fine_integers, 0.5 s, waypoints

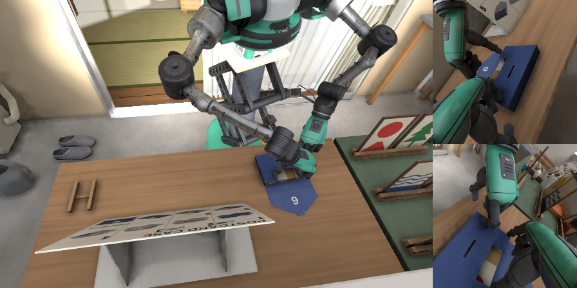R 535 -207 46, -1 -1 -100, 29 96 -2, 72, tips 15 -12 123, 15 105 124, 6 44 74, -10 40 66, -21 39 60. L 467 -110 24, -2 1 -100, -59 81 2, 29, tips 16 -16 107, 16 -78 107, 7 -43 75, -10 -40 66, -22 -39 60. Base. Camera 757 -620 695, -53 30 -79, 48 88 2
53514,-20692,4613,-4617,-31025,241,7162,1537,-1209,12282,1532,10529,12385,626,4376,7412,-988,4032,6582,-2110,3913,5975,46735,-11041,2392,9699,-29734,-249,2922,1580,-1623,10678,1592,-7768,10749,653,-4321,7450,-1038,-3993,6594,-2160,-3891,5991,0,0,0

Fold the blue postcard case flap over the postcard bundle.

52041,-25539,3498,-4634,-31095,-2186,7159,1528,-1217,12279,1524,10520,12405,611,4377,7457,-974,4033,6616,-2118,3933,5966,46650,-11015,1868,9676,-29655,-508,3100,1572,-1594,10646,1492,-8015,10911,655,-4316,7448,-963,-4048,6637,-2084,-3887,5961,-4,-4,-2
